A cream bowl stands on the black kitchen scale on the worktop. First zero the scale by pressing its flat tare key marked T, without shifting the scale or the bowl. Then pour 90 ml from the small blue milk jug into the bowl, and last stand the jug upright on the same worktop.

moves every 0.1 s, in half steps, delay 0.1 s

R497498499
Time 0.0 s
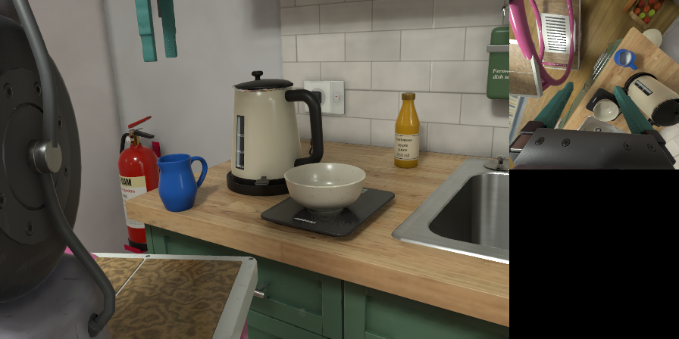C517 R465509435500600500517500598080e460411344

R506504498
R518510498501500502500
R540522502502498506500
R560534504503496510500
R576542507504494513500
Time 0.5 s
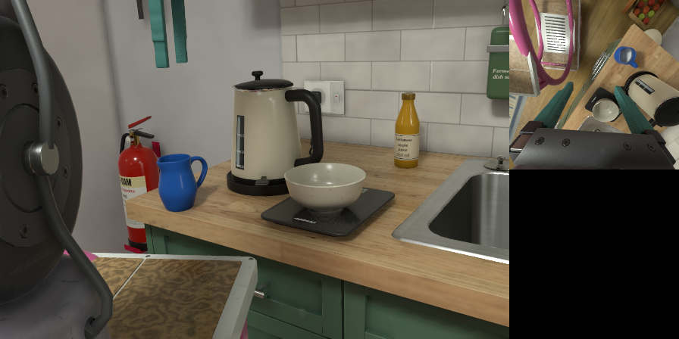C517 R470512435497600501516500599080e462411345

R583546511505494515489
R590546517507494517500
R589544522508494518473
R588540524507492521500
R587540529506492519460
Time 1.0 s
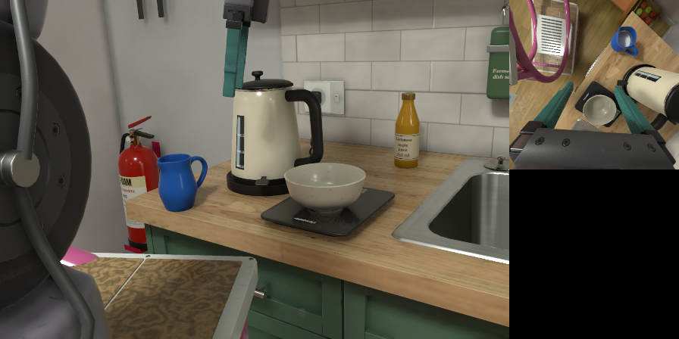C517 R493524440482598505511497599068e475417353

R588540532506494519482
R583538536508494518478
R584536538508492518500
R582536541508492518489
R582538545506494519500
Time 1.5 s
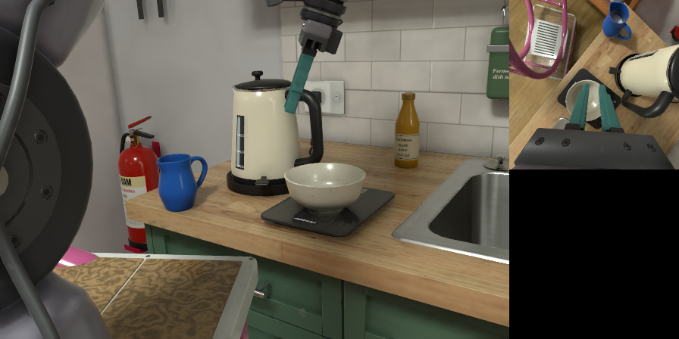C517 R516534450465593508505493600005e496431365

R579538548506494519495
R574540554506492519500
R571544557508494518500
R557550559508494518500
R542556558508494518500
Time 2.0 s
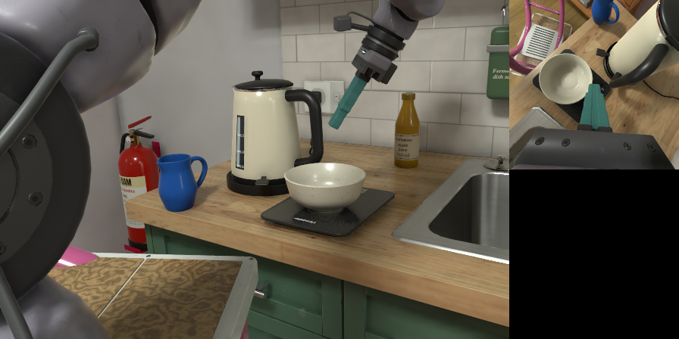C517 R536546464448585510500488599000e517459377

R519562553507494517500
R498568545507494515500
R481558531505496509500
R478546518502498506500
R483522507
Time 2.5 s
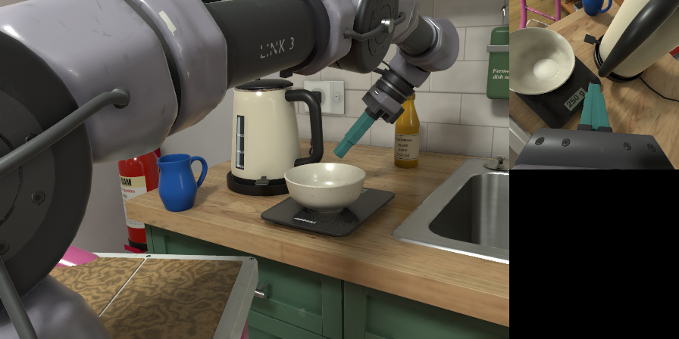C517 R537562475437577511497484599000e523498388

hold
hold
hold
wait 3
R497494497
hold
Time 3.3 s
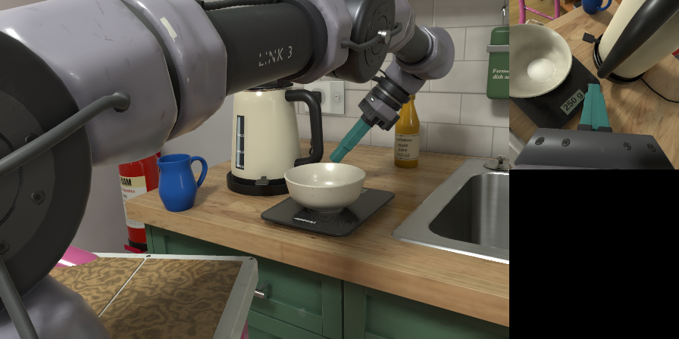C517 R536564476437577511497484599000e523500389

hold
hold
R491506499
R484516501
R476530504
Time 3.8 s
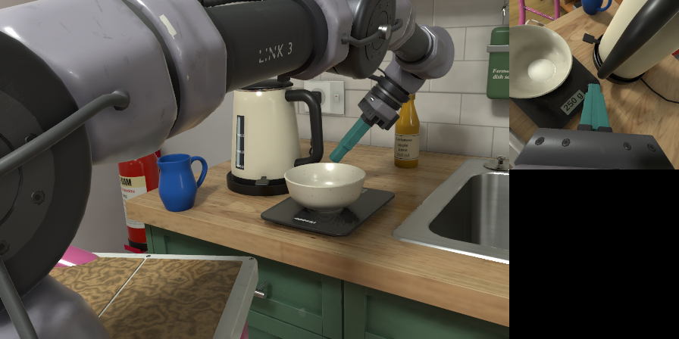C517 R535565476437577511497484599000e523499389

R474538504
R478536503
R487528500
R495520497
R497514499
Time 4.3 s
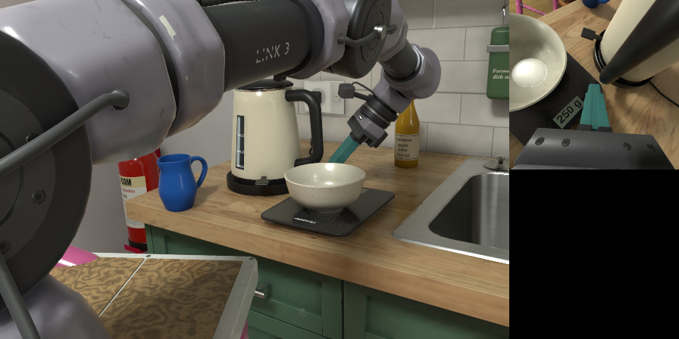C517 R531573477437577511497484599000e522499390

R499508498
R497506499
hold
hold
R499498498
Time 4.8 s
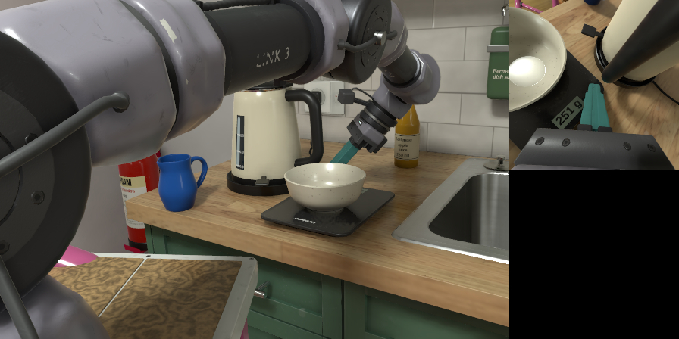C517 R530575476437577511497484599000e522500390

R504488499
R518466496501498497500
R536446495503496495500
R550428486503490489500
R553426476501486485500
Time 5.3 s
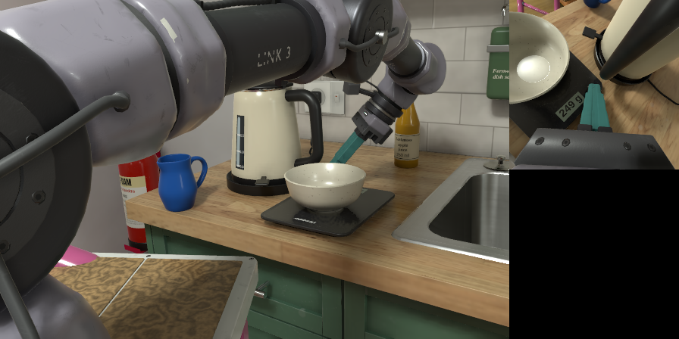C517 R535569476438578510495483598000e522501389

R538430467503486484500
R516440459504488486500
R495440453503486484510
R471444448503484482509
R442444445502482480518
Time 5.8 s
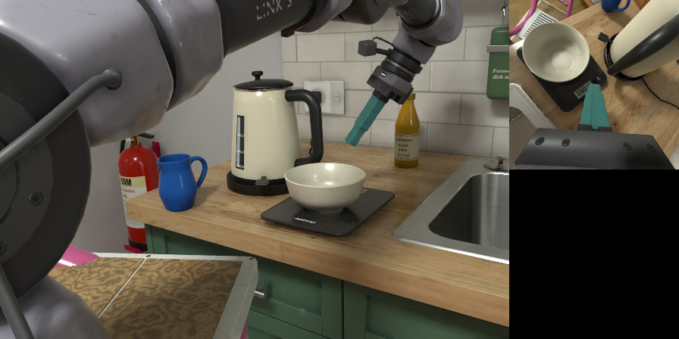C517 R543553468448585506482482597000e523481385

R422448447502482480500
R408460456501482479518
R401470467503480478500
R395476479504480480530
R396484490502482480500
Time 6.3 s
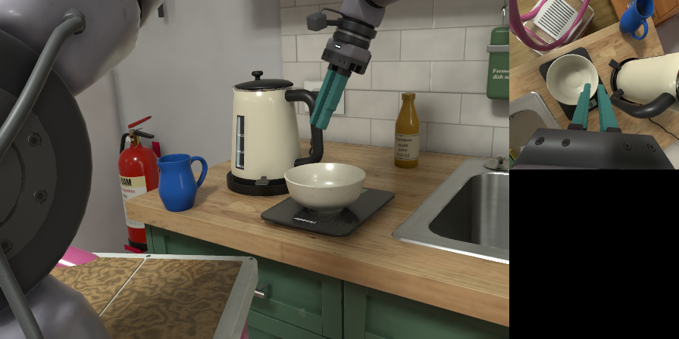C517 R523542456463593502463484591028e507446374

R396490502502482480508
R394496515503480478500
R397502527503480478500
R401508538504482480500
R408516547502482480500
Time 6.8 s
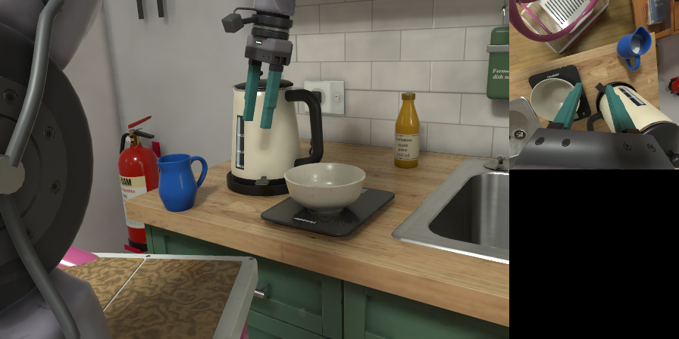C517 R497540458481598500445489583046e488434373

R413524557504482480500
R422532563504482480503
R437538565503484482500
R450542560504488486500
R468538544503492491500
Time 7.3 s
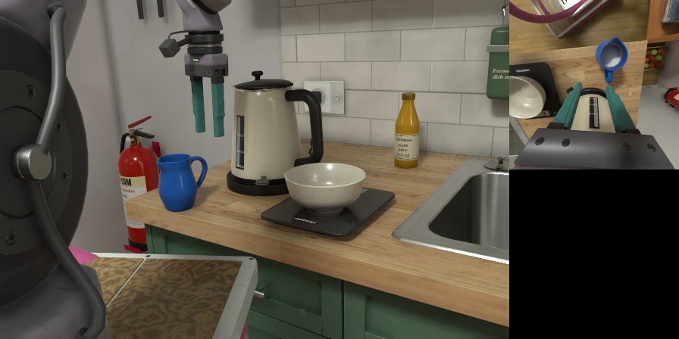C517 R475547472498600501432498573046e472441384

R483526525503496495503
R491512511
hold
R497498499500500500500
hold
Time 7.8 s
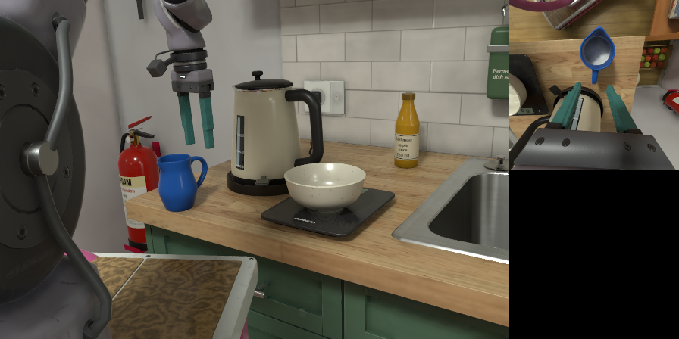C517 R471554479503600503429500570049e468448390

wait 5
R501498497
hold
R499498498
hold
hold
R499508498
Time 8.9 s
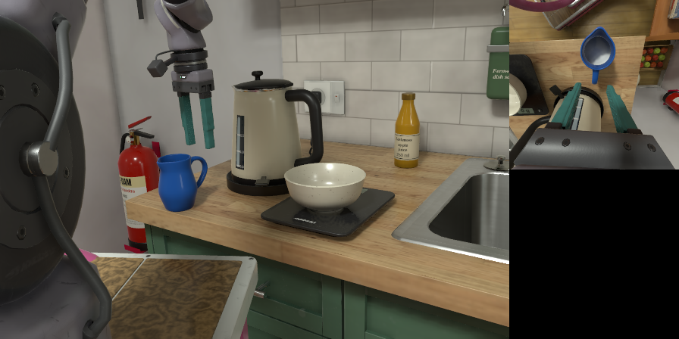C517 R471554479502600503429500570049e468448390

R499520498
R500540500
R499556503500498500500
R499560503
R500552500
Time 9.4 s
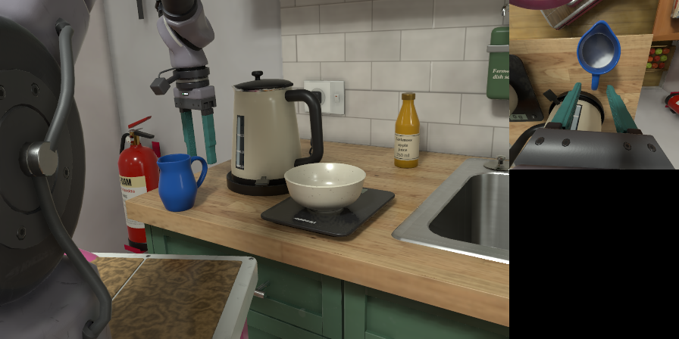C517 R471564480502600502428500570049e468452393

R499536498
R499524498
R500510500
hold
R499498498
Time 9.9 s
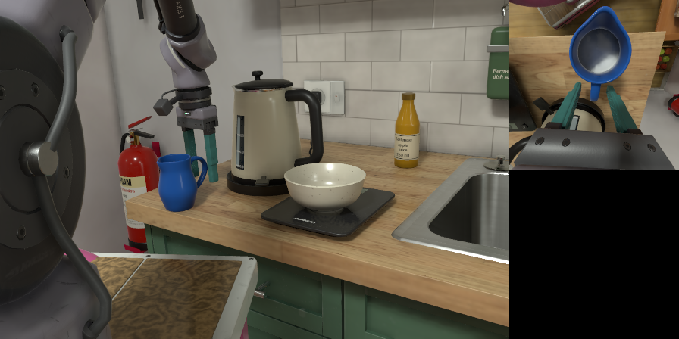C517 R471571480502600502428500570049e469457396

R497498499500500500460
R497498499500500500460
R497498499500500500460
hold
R499498498502500499469
hold
R499498498500500500500
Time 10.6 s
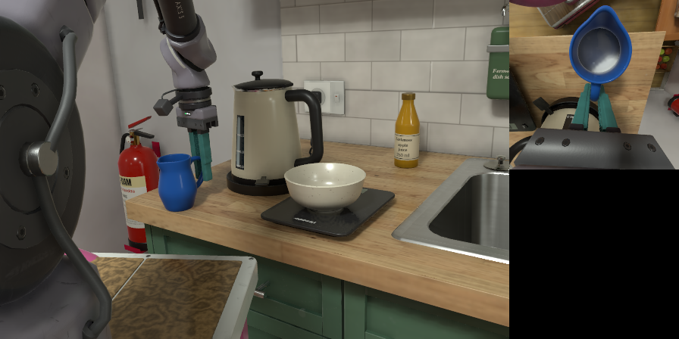C517 R471571480502600502428500570012e469457396

hold
hold
hold
R499490496
R499480492
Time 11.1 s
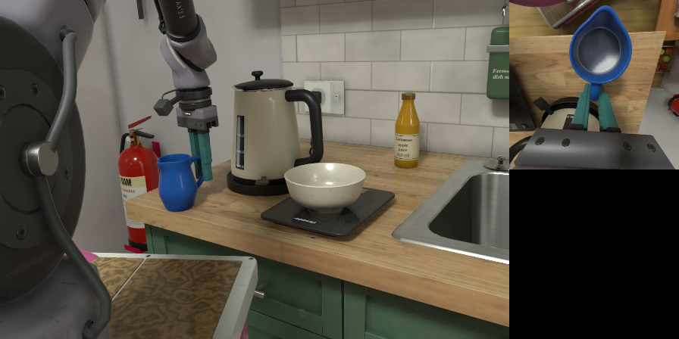C517 R471571480502600502428500570013e469457396

R504462480501502497500
R510448467501504497500e492450469
R523432453501508497500
R538428442501512496500
R556428438501516491500
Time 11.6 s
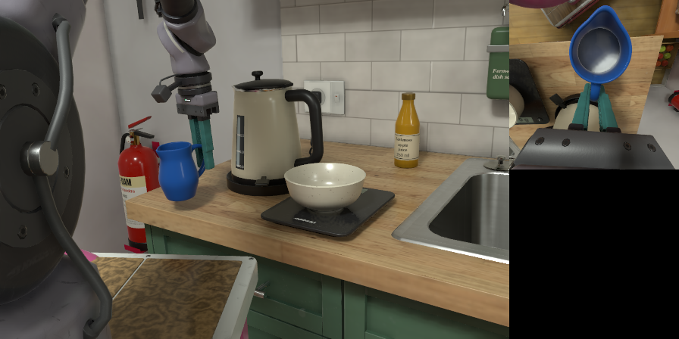C517 R474562474505600504430500572013e468446389

R568434442503518489500
R579438451505520488500
R587442457505520490500
R593446464505520490500
R597448469503520489500
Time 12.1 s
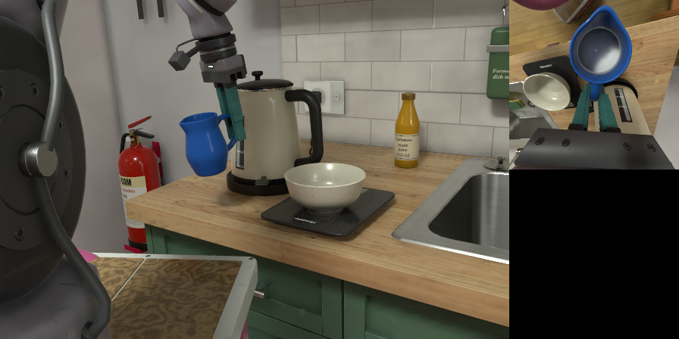C517 R493546461515599507443503582013e469431375

R600454476503518489500
R603458479505518490500
R606464483505518490500
R604468485505520488500
R608476488505520488500
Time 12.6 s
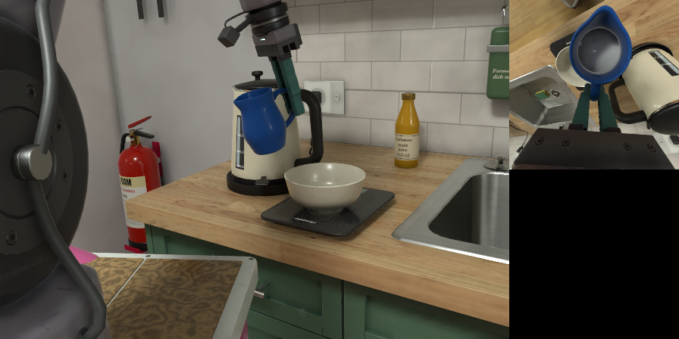C517 R520535455526596508458504591013e474427370

R608484488505518488500
R610492488505518490500
R608500488507518489500
R607516486505520490500
R595528488505518488500
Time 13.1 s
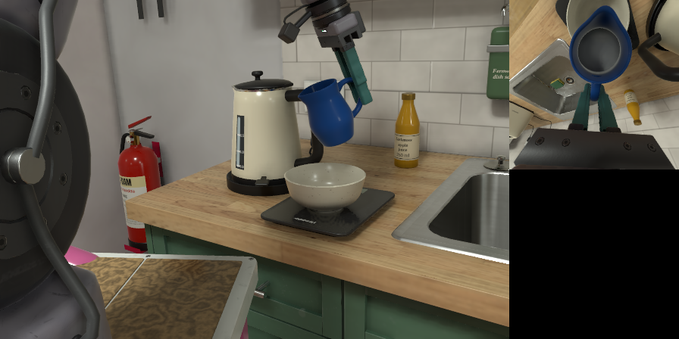C517 R549533453538592507475503597013e481431373

R580536487505516490500
R559536487504514492500
R538528488503510495500
R518520492503506495500
R504508494
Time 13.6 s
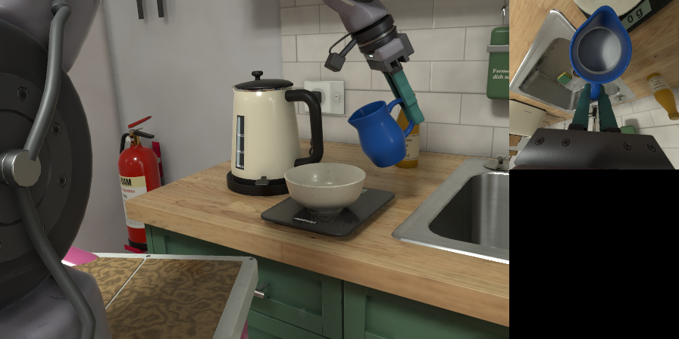C517 R569542450546589505488501599013e487440379

hold
hold
hold
hold
hold
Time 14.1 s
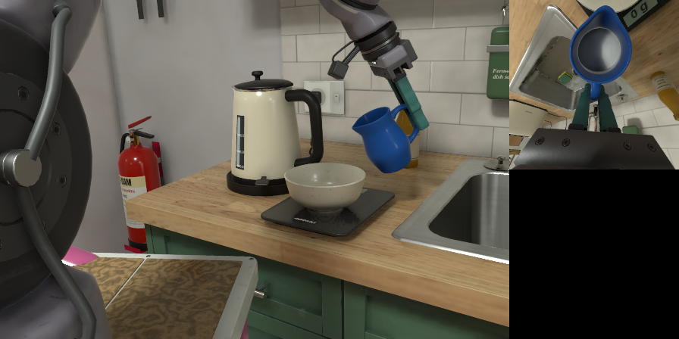C517 R570544450547588505489500599013e487441380

R495494497501500502500
hold
hold
hold
R497496499e489506510
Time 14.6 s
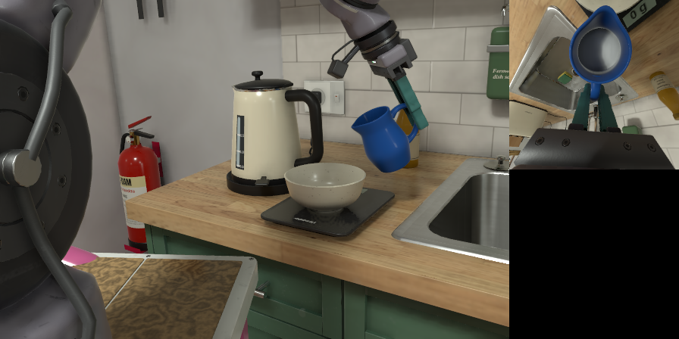C517 R569544450547588505489500599013e487440379

Re475510519
R496496499e466514524
Re464514524
Re464516524
Re467516521
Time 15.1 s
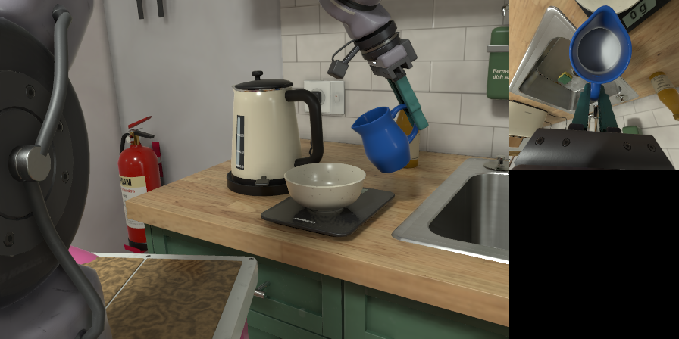C517 R569544450547588505489500599013e480443384

R493492498501500496500
R491492497500500487500
R484490497500500479500
R480490498502500474500
R480488498503500472500
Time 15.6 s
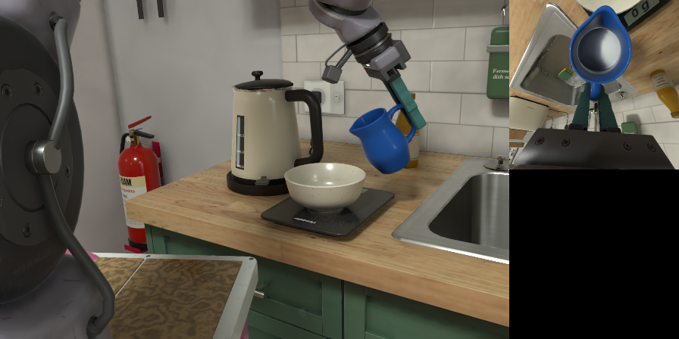C517 R568543450554584506489500599013e469445388

R484488497502502472500
R486488496502502474500
R489490497503500476500
R491490497501500479500
R493490498500500481500
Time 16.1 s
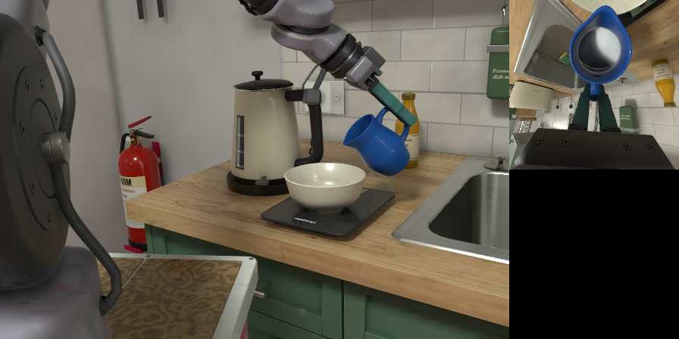C517 R565541450573568508490500599013e449453394

R493492498501500485500
R493494498501500489500
R492494496501500491500
R495492497501500491500
R493494498499500492500
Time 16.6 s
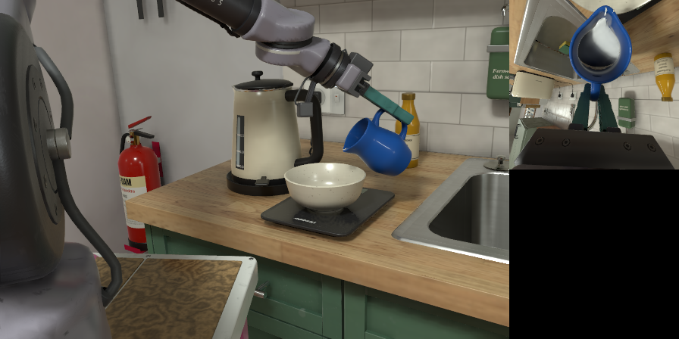C517 R564540449581558508490500599013e438462397

R495492497500500494500
R493494498502500493500
R495492497501500491500
R493494498501500491500
R493494498499500492500
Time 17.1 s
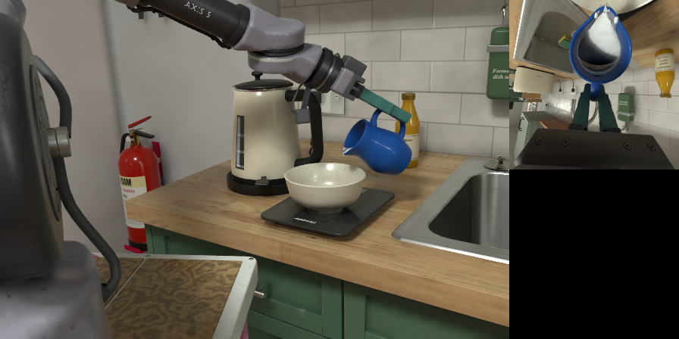C517 R563540449585552509489500599013e431468398

R495492497501500491500
R493492498501500489500
R491492497501500489500
R491494497501500489500
R492492496501500489500
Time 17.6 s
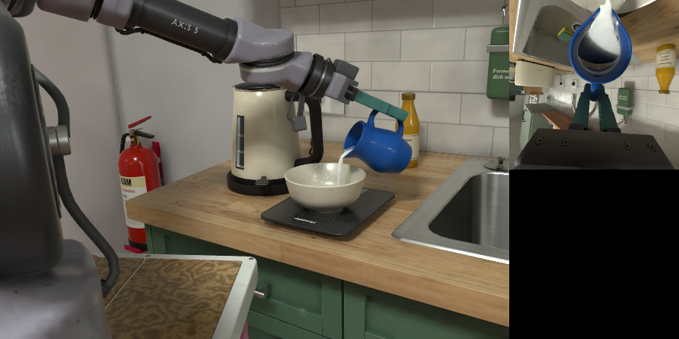C517 R561539449589544509489500599013e425476399

R493494498501500489500
R493492498501500489500
R491492499501500489500
R491490497501500489500
R491492497501500489500
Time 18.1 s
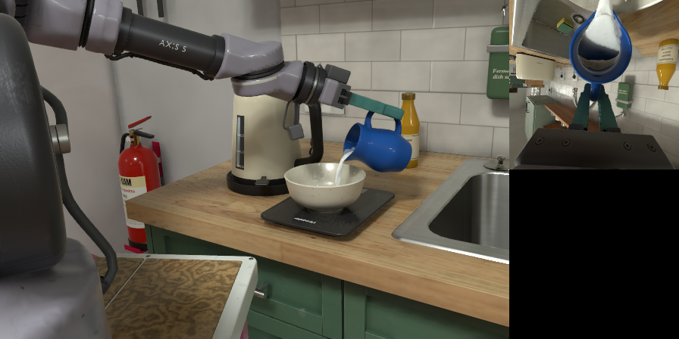C517 R560538449593535510489500599013e418486400

R491492497501500489500
R491492497503500489500
R491492497503500489500
R491492497501500489500
R491492499501502489500e487532498
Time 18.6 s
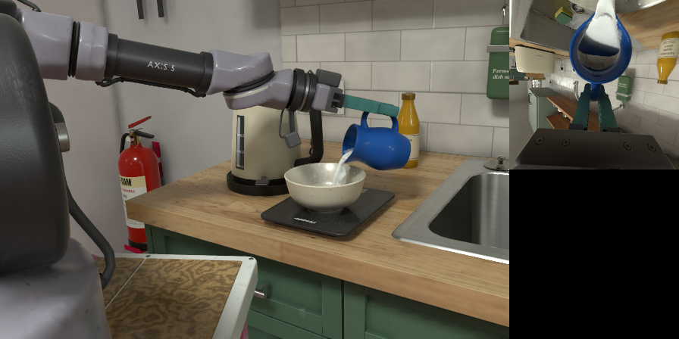C517 R558536449596526511489500599013e412497400

R491492499501500491500e487528498
R493494498500500494500e491520497
R495496497501500496500e495512497
hold
hold
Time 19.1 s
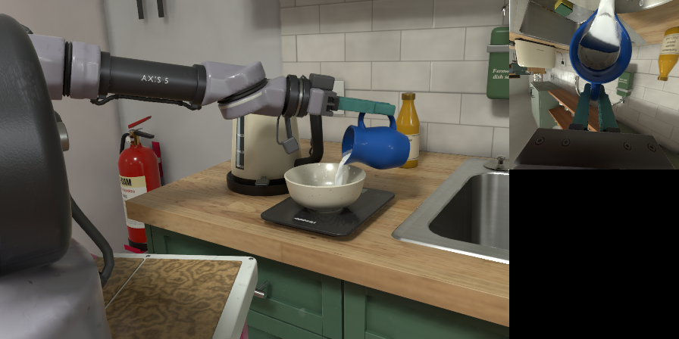C517 R556536449598519510490500599013e409503399

hold
hold
hold
R499498498
hold
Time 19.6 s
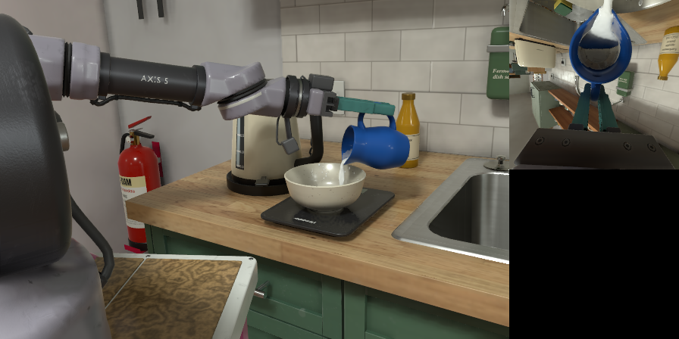C517 R556536449598519510490500599013e409503399

hold
R499496498
hold
hold
hold
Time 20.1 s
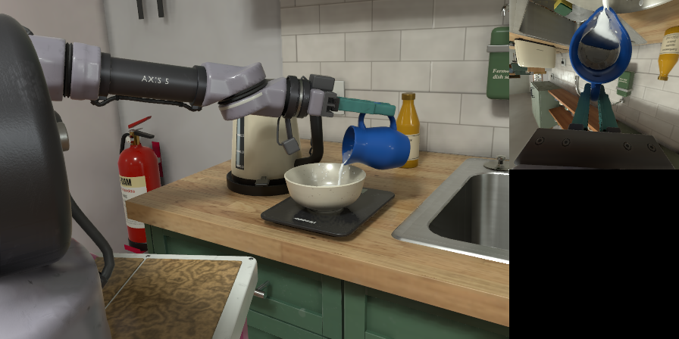C517 R556536449598519510490500599013e409503399

hold
R501498497499500504500
R506502498499500511500
R515506500498500520500
R519508500497500528500
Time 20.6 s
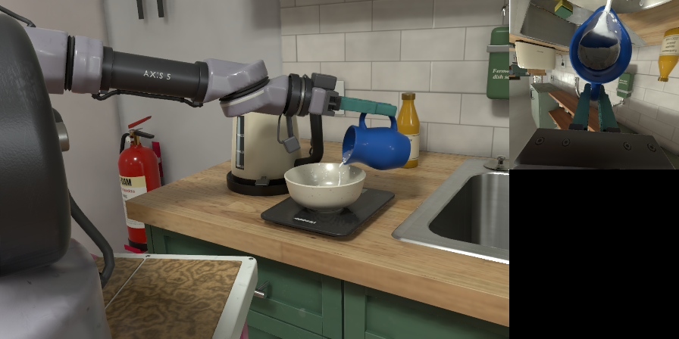C517 R557536449597523510490500599013e411499399

R521510500496500533500
R519510500497500537500
R517510501499500536500
R516508499499500536500
R515508500497500537500
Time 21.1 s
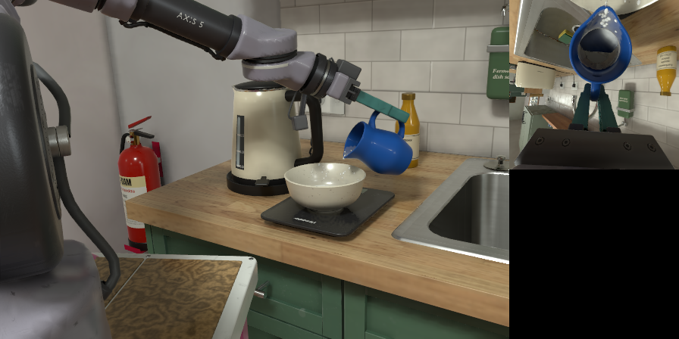C517 R562540449586550508490500600013e431469399

R515504500497500537500
R511500501497498537500
R504490505497496535500
R482472510495490531500
R454456515494486527500
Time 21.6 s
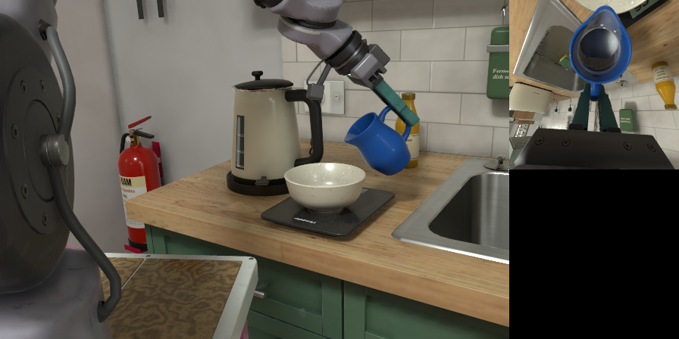C517 R566541450566575507489501599013e459447390

R423452516493482523500
R402458517492480520500
R389470515492480520500
R384482512492480520500
R381498509492478520500
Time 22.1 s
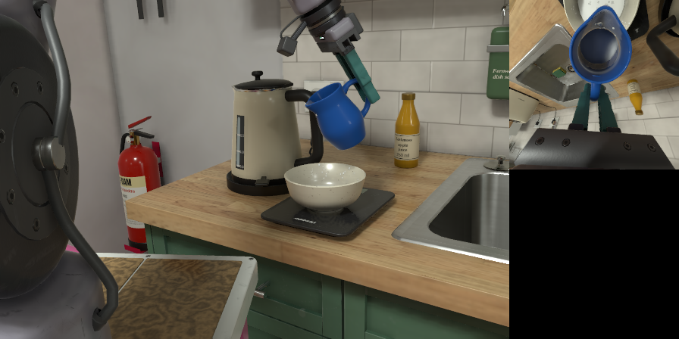C517 R546531454548587510473504596013e463433378

R380510507490478520500
R383520508490478520500
R384526510492478520500
R386534512492480520500
R389538513492480520500
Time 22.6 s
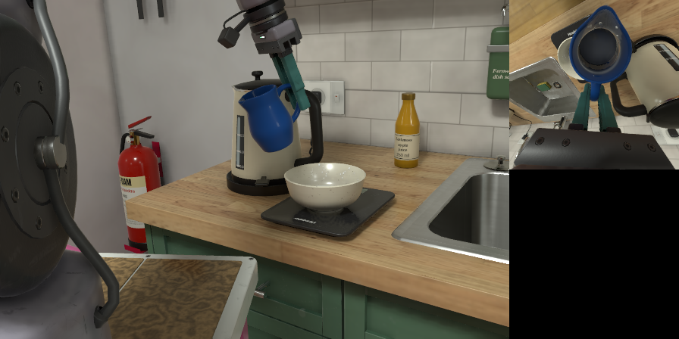C517 R516535456531594511453505588013e459428373

R392546518490478520500
R395548521490478520500
R402552529492478520500
R407556536492478520500e500544544
R419558547493482517500
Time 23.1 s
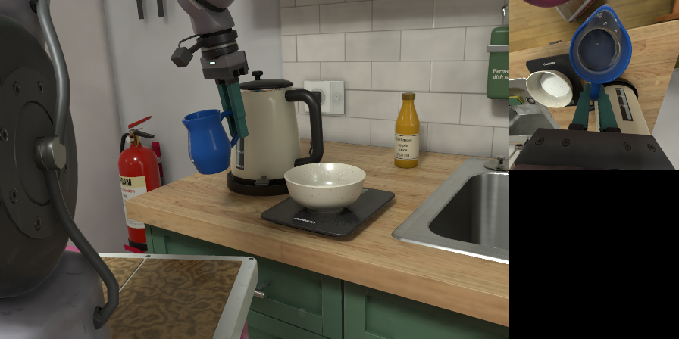C517 R489547461513599507437503577013e458433378

R428558557494486514500
R448554559496490508500
R463552556
R479546545501498502500
R489540531501500502500
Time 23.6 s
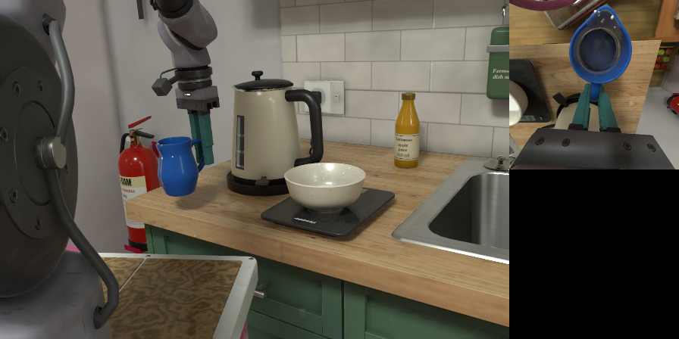C517 R472563475504600502428501569013e457449391

R497530516
R497520505
R499512498
R499506498
hold
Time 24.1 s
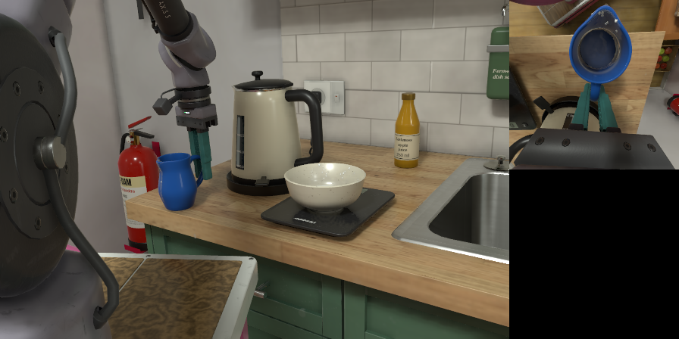C517 R471571480503600503428500569013e457456396

hold
hold
R499500496500500500532
hold
hold
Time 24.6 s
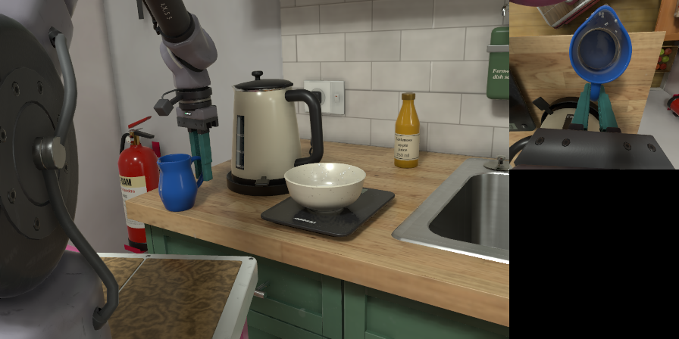C517 R471571480502600502428500569012e458457396

hold
hold
hold
hold
R497488499
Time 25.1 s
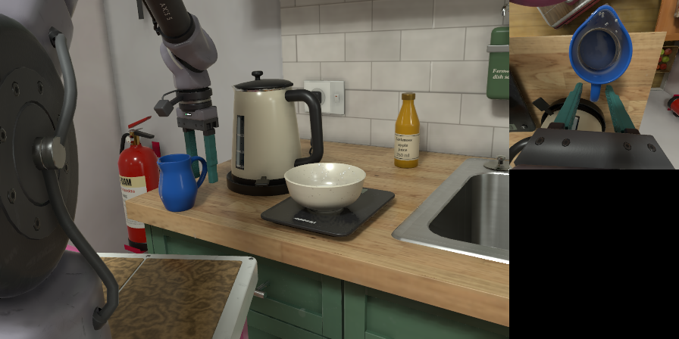C517 R471572480502600502428500569044e458457396

R497476499
R497458499
R499442498
R497428497
R497424497
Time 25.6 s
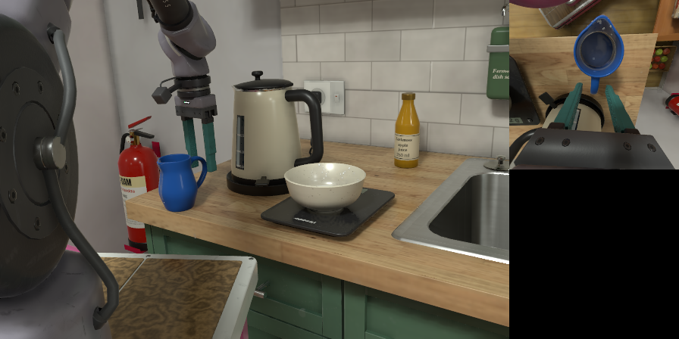C517 R471564480502600503428500569044e457453394

R497424497
R499434496
R499452496
R497468499
R497484499
